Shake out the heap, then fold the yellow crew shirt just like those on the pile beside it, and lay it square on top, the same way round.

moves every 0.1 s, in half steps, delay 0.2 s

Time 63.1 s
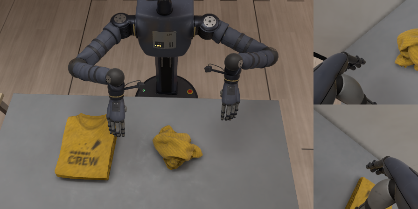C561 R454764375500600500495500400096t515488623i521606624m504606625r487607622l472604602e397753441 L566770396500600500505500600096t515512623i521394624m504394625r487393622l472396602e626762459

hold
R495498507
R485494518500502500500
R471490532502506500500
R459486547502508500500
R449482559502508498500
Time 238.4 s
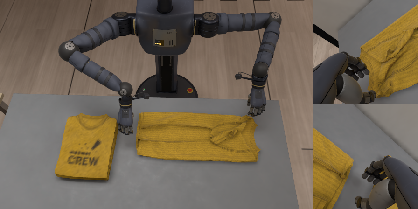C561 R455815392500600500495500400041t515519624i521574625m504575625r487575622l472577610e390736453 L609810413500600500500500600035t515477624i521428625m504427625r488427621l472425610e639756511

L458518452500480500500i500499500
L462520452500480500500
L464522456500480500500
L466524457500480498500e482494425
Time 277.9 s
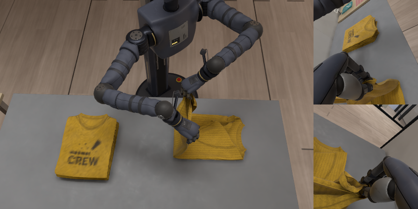C561 R528776365505600498593495464000t514541625i523551626m503552625r487547622l472549610e433751404 L528775419500600500597500525000t514462625i521448626m504449625r488453622l472451609e605739480

R460500496500506500500 L477498495500506500500 B500500515
R464500497500506500500 L476500497500506500500 B500500514
R466500495500506500500 L476502497498506500500 B500500513
R468500496500506500500 L478500495498506500500 B500500512
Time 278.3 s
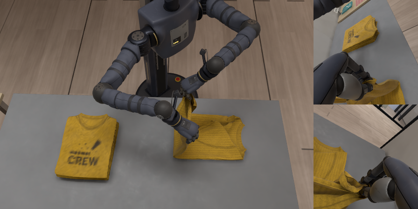C561 R527776365505600498593494465000t514541625i523551626m503552625r487547622l472549610e432750404 L527775419500600500597500525000t514462625i521448626m504449625r488453622l472451609e602738482

R470500496500506500500 L480500495500506500500 B500500511
R472500496500506500500 L482498497 B500500510
R474500496 L484498498500504500500 B500500509
R478498497500504500500 L484500498500504500500 B500500508
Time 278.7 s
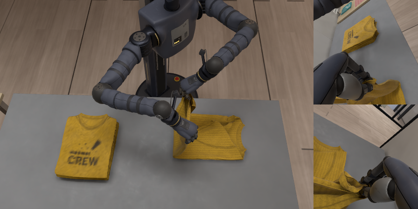C561 R526776364505600498593494464000t514541625i523551626m503552625r487547622l472549610e431751404 L526775419500600500597500524000t514462625i521448626m504449625r488453622l472451609e599739482

R480498497 L486500496500504500500 B500500507
R482500499500502500500 L488500496 B500500505
R484500500500504500500 L490500499500504500500 B500500504
R488498498 L492500499 B500500503
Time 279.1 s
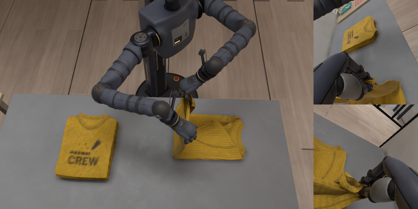C561 R525776364506600498593494463000t514541625i523551626m503552625r487547622l472549610e430751405 L526775419500600500597500523000t514462625i521448626m504449625r488453622l472451609e598739483

R492498499 L494498499 B500500503
R494500499 L496498499
R494500499500502500500 L496500501
R492500501 L494500501500502500500
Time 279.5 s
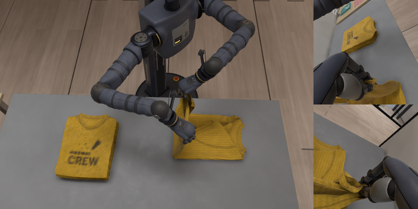C561 R524776364506600498593494463000t514541625i523551626m503552625r487547622l472549610e430751405 L525775419500600500597500523000t514462625i521448626m504449625r488453622l472451609e596739483

hold
hold
L502500500
L502500500
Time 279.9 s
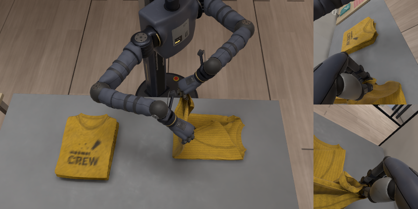C561 R523776364506600498592494462000t514541625i523551626m503552625r487547622l472549610e429751406 L524775419500600500598499522000t514462625i521448626m504449625r488453622l472451609e596739483

hold
hold
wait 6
R508502501 L508502501
R518504501500498500500 L518504501e509490507
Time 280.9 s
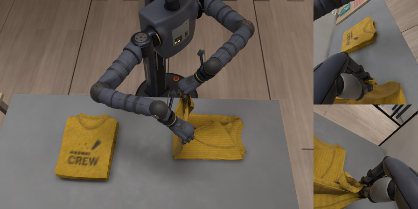C561 R523776364506600498592494462000t514541625i523551626m503552625r487547622l472549610e429751406 L524775419500600500598500522000t514462625i521448626m504449625r488453622l472451609e596739482

R531508498500496498500 L531508498500500498500e512484512
R541510498498496498500 L541510498e516492512
R547514499498496498500 L549514499500498498500
R553518499498494498500 L553518497501498496500
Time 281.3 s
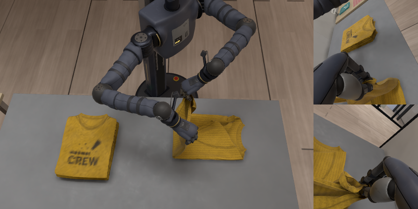C561 R528777364507600498593493464000t514541625i523551626m503552625r487547622l472549610e431752404 L529777418501600500598499522000t514462625i521448626m504449625r488453622l472451609e597738484

R555520498498494498500 L555520498
R553522497499494496500 L553522497502500498500
R553524497499494496500 L553522497503498496500
R551524497499494496500 L551524497501498496500
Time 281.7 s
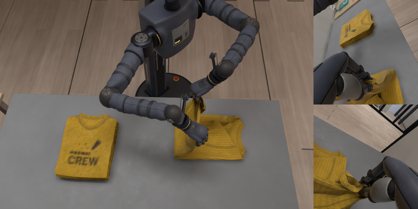C561 R539781363508600498594491468000t514541625i523551626m503552625r487547622l472549610e439753400 L541781418503600501597497523000t514462625i521448626m504449625r488453622l472451609e602740487

R551526499499494496500 L553526497501498496500
R553530499498494498500 L553530497501500496500
R553532497499494496500 L553532497501498494500
R553536497499494496500 L553534497501498494500
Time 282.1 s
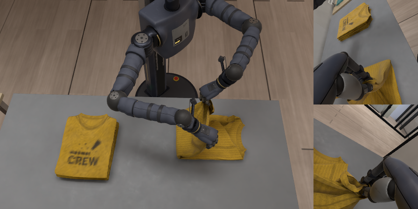C561 R551787363511599497595489472000t514541625i523551626m503551625r487547622l472549610e448755397 L553787417506600502597494524000t514462625i521448626m504449625r488453622l472451609e607744489

R553538499499496496500e542512492 L551538497501498494500
R551540499499496496500e539512493 L551542497
R549542499499494496500e539518495 L551542497501498496500
R549542499499494496500e541520496 L549542499503498494500
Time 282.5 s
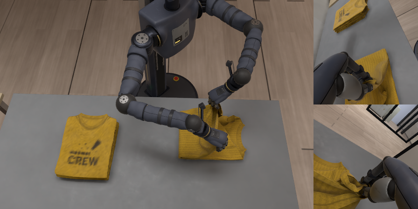C561 R563795362514599497596486476000t514541625i523551626m503551625r487547622l472549610e457758395 L564795416510600502596490525000t514462625i521448626m504449625r488453622l472451609e610747491

R545540498499494496500 L545540498501498494500
R539540497499494496500 L539540497501498494500
R536538499499496494500 L535538497501498496500
R535536499499498494500 L533538499501498496500
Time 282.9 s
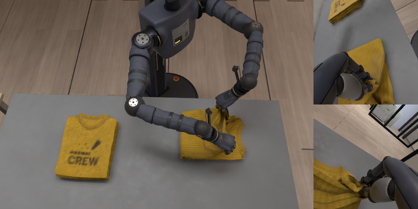C561 R573805361517599497597483481000t514541625i523551626m503551625r487547622l472549610e466762394 L575804416513599504596486526000t514462625i521448626m504449625r488453622l472451609e612752493

R531538498499498496500 L533538499501498496500
R531538498499496496500 L531536498501498496500
R529538498499496496500 L529538498501498496500
R526536500499498496500 L527536498501498494500
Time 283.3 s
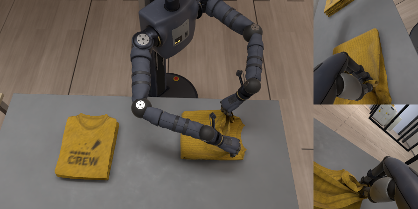C561 R581813361520598497597480484000t514541625i523551626m503551625r487547622l472549610e473767394 L583813415516599505595484527000t514462625i521448626m504449625r488453622l472451609e612756493

R524532499499498496500 L524534499
R520530499499498496500 L522530499501498496500e497504495
R518526499499498496500 L516526500501498496500e498504500
R514524500 L514522500501498496500e497510495
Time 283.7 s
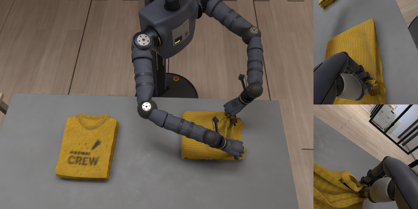C561 R587821361523597497596477486000t514541625i523551626m503551625r487547622l472549610e480772395 L589821415519598506594480528000t514462625i521448626m504449625r488453622l472451609e611761493

R512520500 L514520500e497510495
R512520500500500498500 L512520500500500498500
R512520502 L510520499500500498500
R510518499 L510518499500500498500
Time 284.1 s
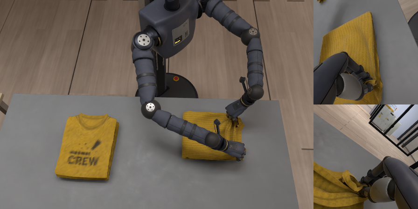C561 R590826360525597497596475487000t514541625i523551626m503551625r487547622l472549610e484776397 L592826414521598507593478529000t514462625i521448626m504449625r488453622l472451609e610762492

R508514499498500498500 L508514501500500498500
R506514501 L506514501500500498500
R506510501 L506512501500500498500
R504506501 L504508501500500498500
